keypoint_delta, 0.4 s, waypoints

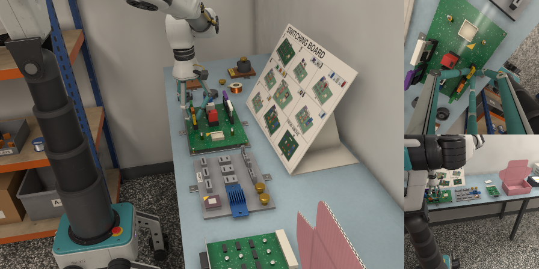R -81 580 1018, 2 100 1, -98 2 -18, 2, tips 0 -10 197, 2 6 198, -4 5 197. Base. Camera 616, -5 53 84, 100 9 0

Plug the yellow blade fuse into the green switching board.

R499498500519500502481501496t500517495i478483488m521486490 B500500500
